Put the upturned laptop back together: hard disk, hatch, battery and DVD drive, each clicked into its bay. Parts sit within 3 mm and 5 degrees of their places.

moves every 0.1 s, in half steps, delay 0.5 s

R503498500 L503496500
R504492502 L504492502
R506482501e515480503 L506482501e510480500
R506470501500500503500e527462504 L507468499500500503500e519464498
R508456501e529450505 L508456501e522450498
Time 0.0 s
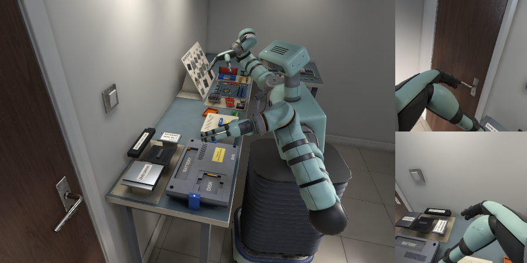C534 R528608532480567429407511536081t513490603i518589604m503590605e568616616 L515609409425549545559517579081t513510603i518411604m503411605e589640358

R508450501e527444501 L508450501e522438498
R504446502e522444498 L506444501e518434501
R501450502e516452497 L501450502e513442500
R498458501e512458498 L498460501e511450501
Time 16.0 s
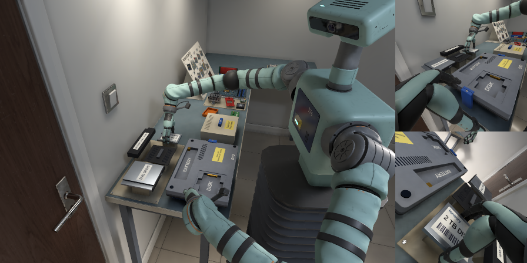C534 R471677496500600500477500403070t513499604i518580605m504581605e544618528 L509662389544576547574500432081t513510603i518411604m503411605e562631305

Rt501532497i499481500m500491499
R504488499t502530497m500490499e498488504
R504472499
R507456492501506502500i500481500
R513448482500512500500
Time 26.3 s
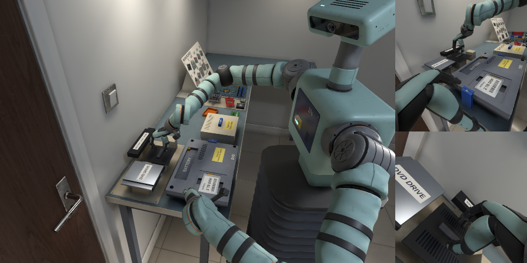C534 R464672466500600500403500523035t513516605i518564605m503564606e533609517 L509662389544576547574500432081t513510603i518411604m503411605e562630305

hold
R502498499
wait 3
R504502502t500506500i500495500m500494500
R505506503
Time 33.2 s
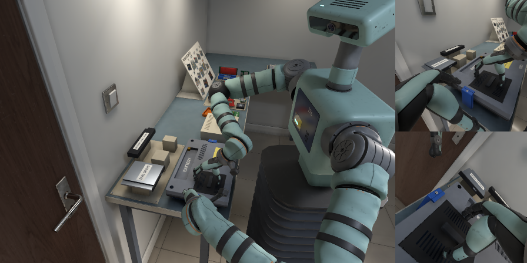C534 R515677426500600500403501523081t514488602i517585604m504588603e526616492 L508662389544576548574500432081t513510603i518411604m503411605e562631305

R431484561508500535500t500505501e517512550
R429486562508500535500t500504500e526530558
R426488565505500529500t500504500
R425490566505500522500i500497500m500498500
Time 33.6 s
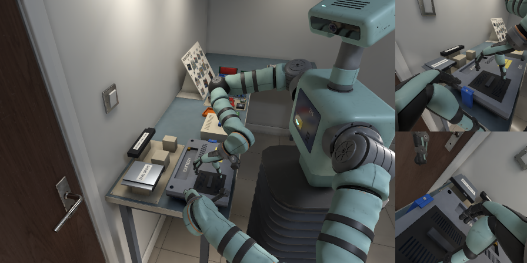C534 R509668431489599502403489523070t513494603i517575605m503577605e526609498 L509662389544576548574500432081t513510603i518411604m503411605e562630305

R422492566t500507500i500494500m500496500
R420496567499500498500t500502500i500499500m500499500e506454533
R419500565496500485500t500500499i500502500e504448527
R419500565495500478500t500498500e505452522
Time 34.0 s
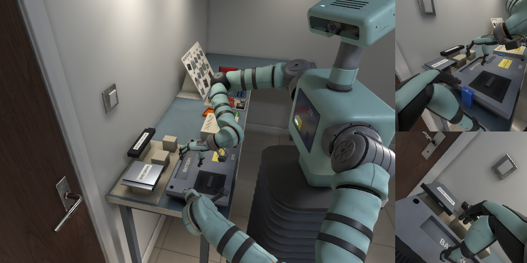C534 R492665445465593508409464521061t513501605i517575605m504575605e530611509 L509662389544576548574500432081t513510603i518411604m503411605e562631305

R419500565493500472500
R419500565492500471500
R422500563492500471500
R428502558493500472500
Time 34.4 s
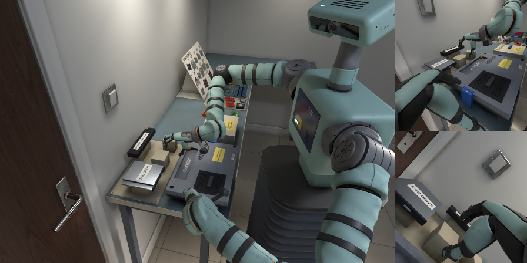C534 R474665459461592509411460521054t513506605i517572605m504573605e531602517 L509662389544576548574500432081t513510603i518411604m503411605e562631304

R438502547492500478500
R450504537495500484500
R467510526497502490500
R483514517499500493500
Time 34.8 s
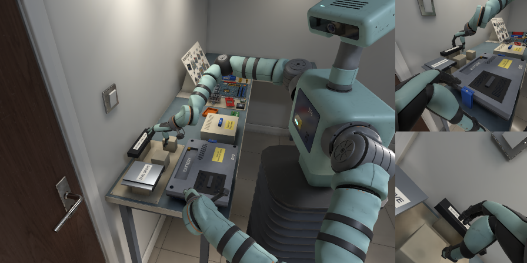C534 R456666474482598505404481522057t513504605i517574605m504574605e531595518 L509662389544576547574500432081t513510603i518411604m503411605e562631304

R493510508499500496500
hold
hold
hold
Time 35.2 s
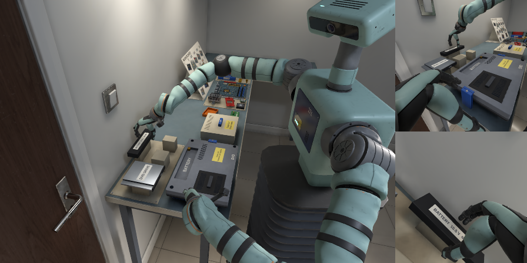C534 R444667484497600500403497523057t513504605i517574605m504574605e529597512 L509662389544576547574500432081t513510603i518411604m503411605e562631304

R501502502
R500510500
R500514500
R501516502
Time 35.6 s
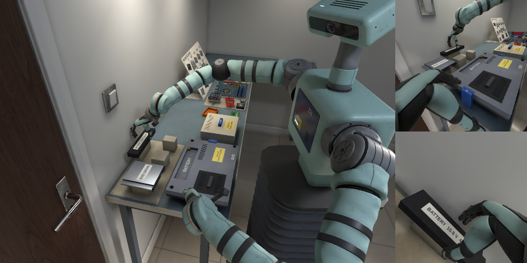C534 R442670485500600500403500523057t513504605i517574605m504574605e528599510 L509662389544576547574500432081t513510603i518411604m503411605e562631304

R503514500
R503508500
R504502502
hold
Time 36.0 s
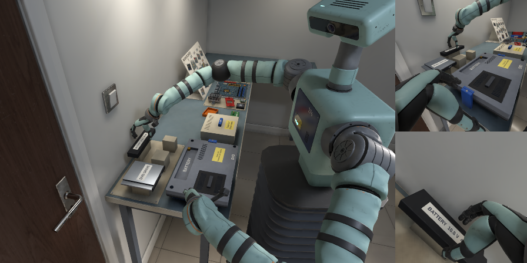C534 R441671485500600500403500523057t513504605i517574605m504574605e528601509 L509662389544576547574500432081t513510603i518411604m503411605e562631304

hold
hold
Rt500505500i500495500m500495501
hold
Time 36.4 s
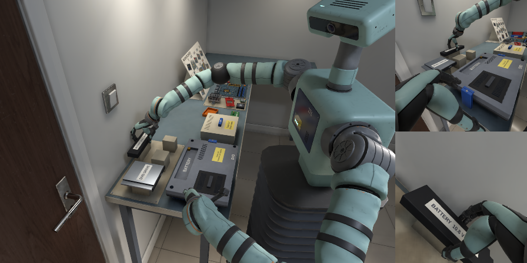C534 R441675485500600500403500523057t513504605i517574605m504574605e528602509 L509662389544576547574500432081t513510603i518411604m503411605e562631304

hold
R503496500t500504500i500495500m500495500
Rt500504500i500495500m500500499
Rt500504500
Rt500502500i500499500m500499500
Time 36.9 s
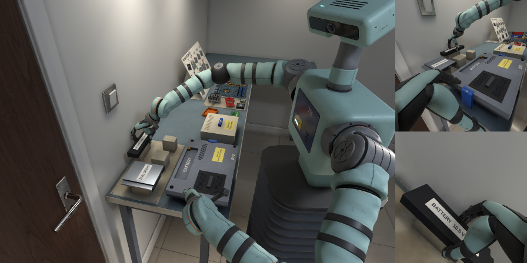C534 R441675486500600500403500523051t513507605i517571605m504571605e528602509 L509662389544576547574500432081t513510603i518411604m503411605e562631304

Rt500508500i500495500m500496500
Rt501513498i500492499m500494499
Rt501515498i500490499m500494499
R503488500t501516498i500489499m500493499
R503474500i500489498e497484500
R509456498e499470508
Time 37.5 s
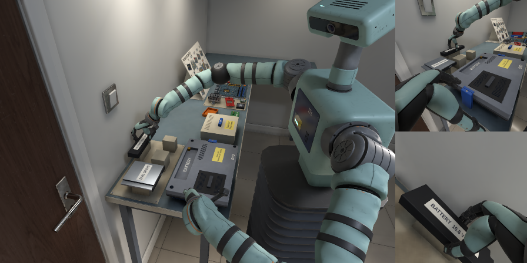C534 R441675486500600500403500523045t513511605i517568606m504568605e528602509 L509662389544576547574500432081t513510603i518411604m503411605e562631304

R521440491e506458521
R542446479
R570472462
R586492454
R591500450
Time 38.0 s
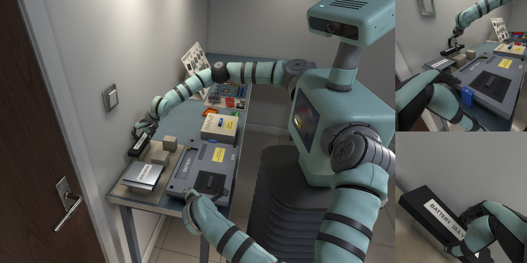C534 R441671486500600500403500523043t513511605i518566605m504567605e528598510 L509662389544576547574500432081t513510603i518411604m503411605e562630304

R592502449
R592502449
R591500447e499492498
R591500447e494492489
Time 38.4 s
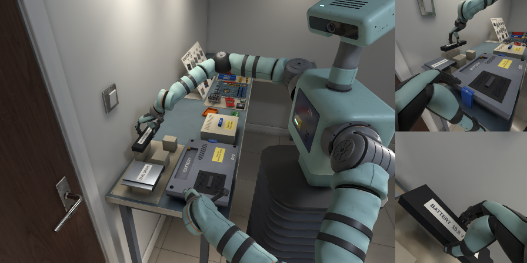C534 R452664479499600500403499523043t513511605i518566605m504567605e531591517 L509662389544576548574500432081t513510603i518411604m503411605e562630304

R586502451e493498488
R577502456e491502482
R563512467e489510480
R545524476e489516480
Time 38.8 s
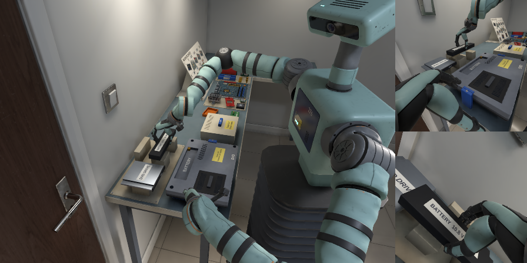C534 R472665468499600500403499523043t513511605i518566605m504567605e532589520 L509662389544576547573500432081t513510603i518411604m503411605e562631304

R527530486e492526483
R512526496e496524488
R506518501
hold
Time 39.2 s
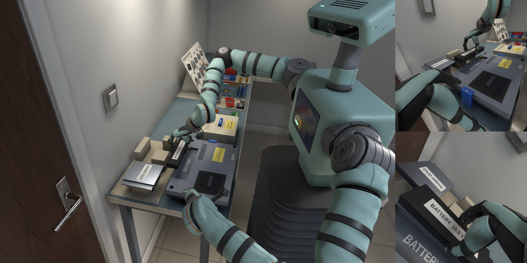C534 R489666458499600500403499523043t513511605i518566605m504567605e531589517 L509662389544576548573500432081t513510603i518411604m503411605e562630305

R503498500
hold
hold
R497496503505500509500
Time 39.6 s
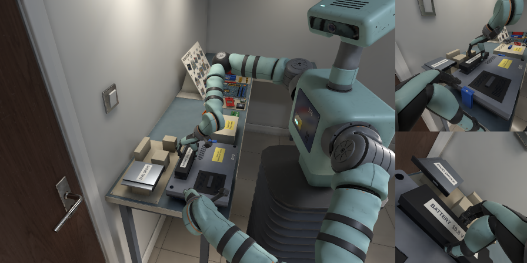C534 R494673455500600500403500524043t513511605i518566605m504567605e530594514 L509662389544576547574500432081t513510603i518411604m503411605e562630305

R494496502508500517500
R498500501
R501502502501500504500
R506502501
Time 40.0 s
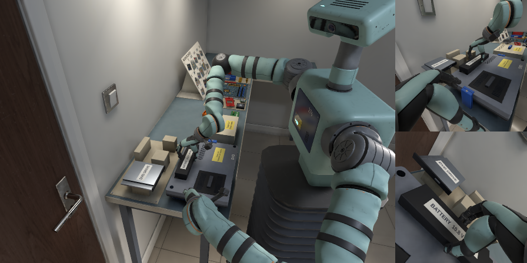C534 R494674455500600500403500523043t513511605i518566605m504567605e529594514 L509662389544576548574500432081t513510603i518411604m503411605e562630305

R510498500500500500500
R508498501499500493500
R501498502497500487500
R498502501496500488500
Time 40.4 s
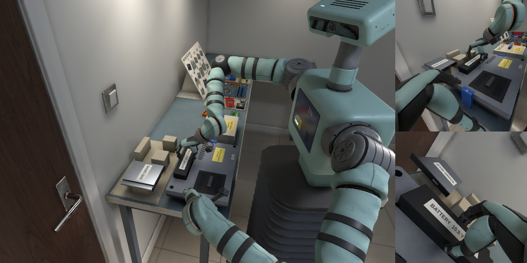C534 R492674455493600504403492523043t513511605i518566605m504567605e529596513 L509662389544576548574500432081t513510603i518411604m503411605e562630305

R498502501497500493500
R501500502
R501500502
hold
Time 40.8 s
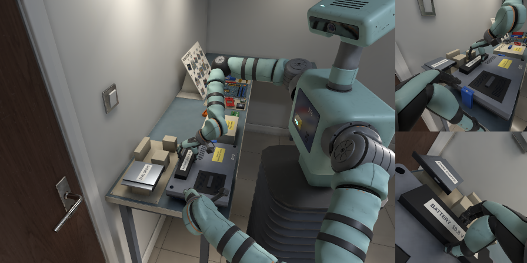C534 R493675455496600503403495523043t513511605i518566605m504567605e529596513 L509662389544576548574500432081t513510603i518411604m503411605e562630305

hold
R501500502t501512498i499493499m500496499 L494498499502496493500t500498501i500502501m500503500
Rt500504500i500498500m500499500 L486498498506488488500t500492501i500508501m500508500
Rt500499500i500501500m500501500 L479500496507482484500t500489501i500511501m500512500
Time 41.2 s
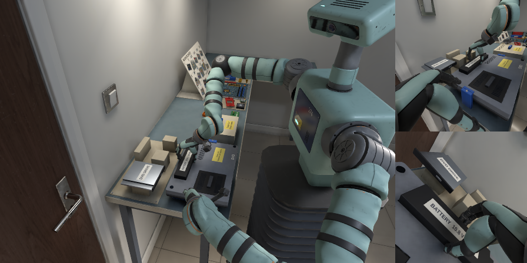C534 R493676455501600501403500523043t513511605i518566605m504566605e529596513 L509662389544576548574500432081t513510603i518411604m503411605e562631305

Rt500499500m500502500 L476500496510480477500t500488500i500512500m500512500
R503488500t500499500i500502500m500502500 L473500496511478476500t500488500i500511500m500512500
R506478501t500498500i500503500m500503500 L473500496511476476500t500488500i500511500m500512500
R514472499t500495500i500506500m500506500 L473502496510476474500t500488500i500511500m500512500
R528474493t500495500i500506500m500506500 L475502494510476474500t500485499m500504500
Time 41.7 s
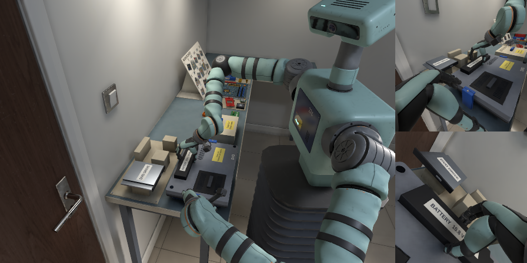C534 R493676455501600501403500523044t513510605i517566605m504567605e529596513 L507662388546572552577497437078t513506604i518416606m503415605e561631305

R535482490498500501500 L475500494511476476500t500499500i500501500m500501500
R537492491t500499500 L473500496511476476500t500501500i500502500m500501500
R529504495 L475502497513476474500t501483496i500514497m500509498
R519510495 L475502497511476476500t500499500i500502500m500502500
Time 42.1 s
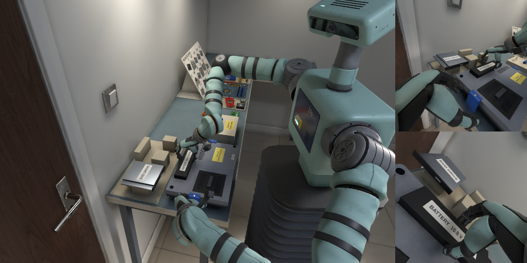C534 R493673455501600501403500523049t513508605i518569605m504569605e529594514 L500662388548558566585486450049t513492605i518430606m503430605e560632307

R510512497e497508493 L476500496510476474500t501490498i500506499m500504499
R504514502e498508494 L475500494510476474500t499509501i500493501m500498501
R503514503e500510500 L476500496511476476500
R501514502e500512500 L475502497511476476500
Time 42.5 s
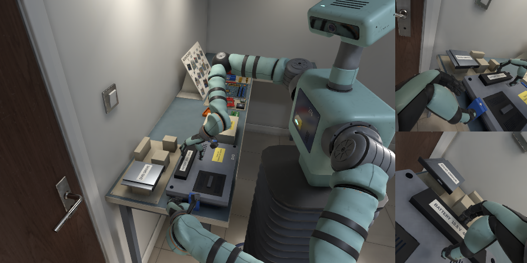C534 R500671453500600501403500523058t513504605i518574605m504575605e529593514 L494662387545542579589472464039t513486604i518435605m504434605e559633308

R501518502499500498500e500516497 L473502499510476474500
R503524503e499514496 L473502499511476473500
R501528504i501501501e500516497 L472502497513476474500
R500530503m500502502 L473502499510478477500
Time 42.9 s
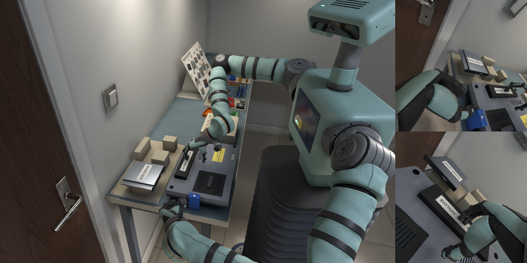C534 R502674452499600501403499523057t513504605i518574605m504574605e529595513 L488663386537527589587456477028t513480603i518440605m503438605e558633309

L482500499504486486500
L491500502501494494500
hold
Ri502502501
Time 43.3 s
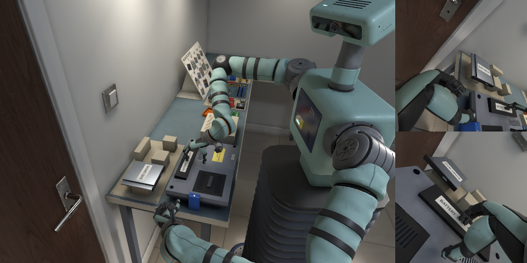C534 R502674452496600501403496523057t513504605i517574605m503574604e529596512 L482663385524512596580441488036t512485604i518436605m503437605e556633310

hold
Rm501503503
L493500503
L490502503
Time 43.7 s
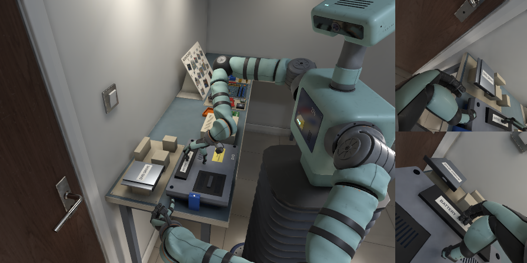C534 R502674452495600501403495523058t513504605i517574605m503574604e529596512 L479663385516507599575434492036t512485604i518436605m503437605e556632310

Rm501503502 L490502503
Ri502503500m501504502
hold
hold
R498506504 L483502501506490488500
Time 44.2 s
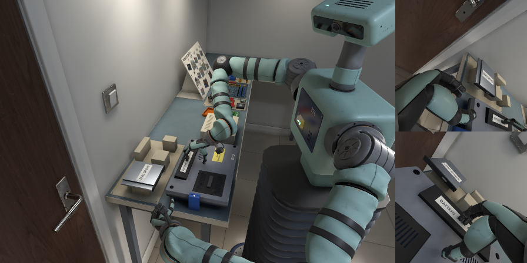C534 R502674452495600501403494523057t513504605i517574606m503574605e529596512 L479663385516507598575435492036t512485604i518436605m503437605e555633311

R499484508497498490500 L472504500510480477500
R503466523498494501500i500500499m500504502 L470502498510476474500
R513454538500490516500i499499500m499500500 L476498499511476476500
R521460552499486524500i499498500m499498499 L483496498511476476500
R524474558500486528500i499499500m499497498 L484496500511476476500
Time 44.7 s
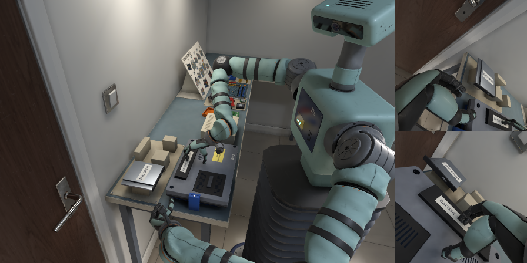C534 R502674452495600501403495523058t513504605i518575606m504575605e529596512 L478663385515506599574434493036t512485604i518436605m503437605e555633311

R522480559501486530500e545500559 L479498499511476476500
R516484559501484530500m500499499e549496558 L475502497511476473500
R514486558500484528500e557494562 L473500499511476473500
R515484560499486531500e562496558 L476500499510476474500
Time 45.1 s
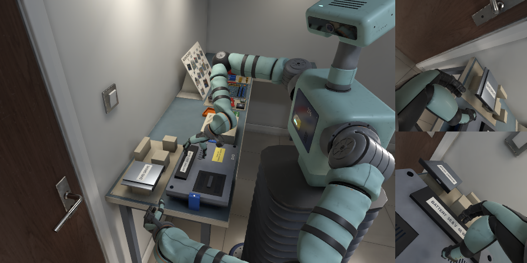C534 R502667458489599500402489518060t513504605i518576605m504578607e534591522 L470664384497496600560420498036t512485604i518436605m503437605e553631311

R519482559499486531500 L478498498510476474500
R520482556499484531500 L478498498511476476500
R517484556501484530500e576500547 L478498498511476476500
R515484554501486530500 L479498499511478476500
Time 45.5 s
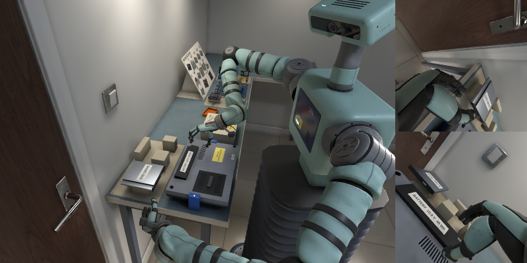C534 R506663471467594498406467506058t513504605i518575605m503575605e546591536 L465664384478490597543410500036t512485604i518436605m503437605e550628312

R512486547500488526500 L480498498508480478500
R511488540499490521500e552496520 L483496498508482481500
R509490531501492517500e541500516 L486498498506486485500
R508490522501494514500 L492498499504490489500
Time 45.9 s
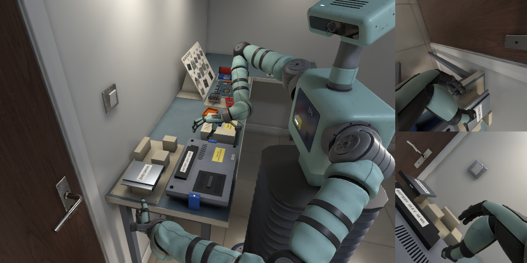C534 R509659483447584493416446496058t513504605i518575605m503575605e562590547 L458664383458488590525403499036t512485604i518436605m503437605e546624313

R504494512501496507500 L496498498
hold
L502496499500500500500
hold
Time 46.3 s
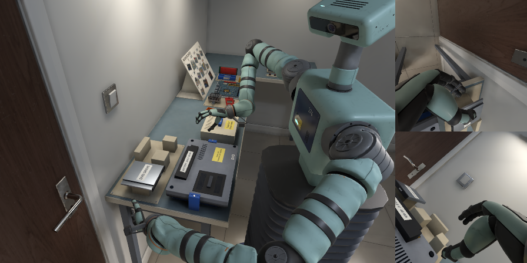C534 R511657494433574489427433489058t513504605i518575605m503575605e574588552 L453665383444490582509401494036t512485604i518436605m503437605e542619315

L503498500
hold
L504496499
L507496499
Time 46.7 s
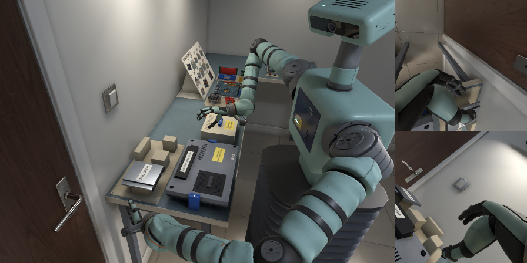C534 R512656496431571487430429487058t513504605i518575605m503575605e575588553 L452665383441491580506400493036t512485604i518436605m503437605e541619315

L509496498
hold
L503498500
hold
hold
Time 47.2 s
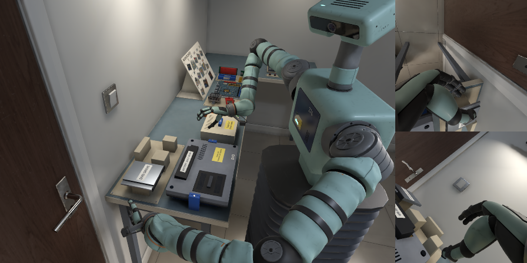C534 R512656496431571487430429487058t513504605i518575605m503575605e575588553 L452665382441491580506400493036t512485604i518436605m503437605e542618315

R496500485499504493500
R491504469499508483500
R486506454498512476500
R483508444500516472500
R482510440501516469500e424514463
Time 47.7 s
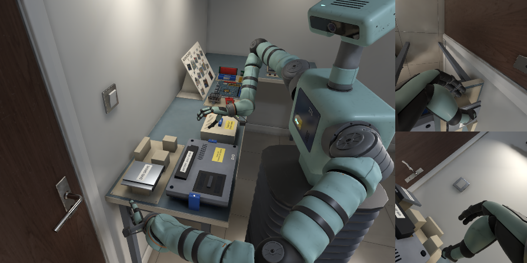C534 R512656496431571487430429487058t513504605i518575605m503575605e575588553 L453665382441491580506400493036t512485604i518436605m503437605e542618315

R482510440501516466500e421508456
R481510441500518464500e423508449
R481512441500518464500e425508442
R481512441500518464500e429504437
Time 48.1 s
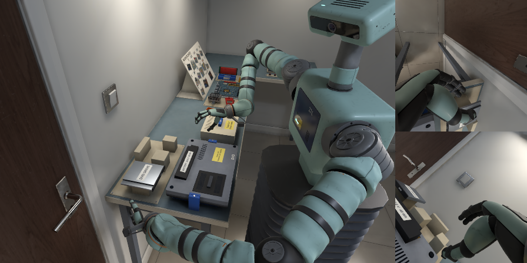C534 R509658488440580491420440493058t513504605i518575605m503575605e566591549 L453665383441491580506400493036t512485604i518436605m503437605e542618315

R482512443500518464500e434498435
R483512444499516467500e442494434
R484512449499514470500
R488518456500512474500
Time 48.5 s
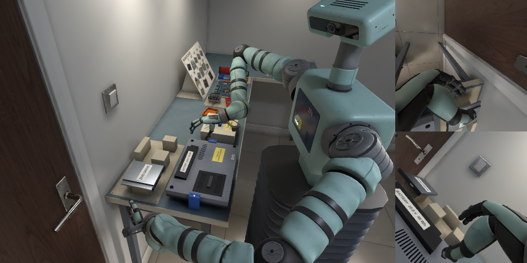C534 R505661475462592497408462505058t513504605i518575605m503575605e549593538 L453665382441491580506400493036t512485604i518436605m503437605e542618314

R491526466499510480500
R495530481498506488500
R501530494499502496500
R503524500
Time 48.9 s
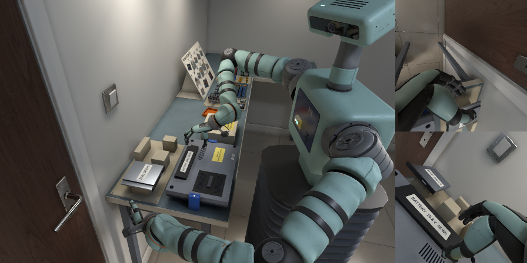C534 R501665463487599500402487517058t513504605i518575605m503575605e536593525 L453665382441491580506400493036t512485604i518436605m503437605e542618314

R503514503
R503512503
R503516503
R501520502
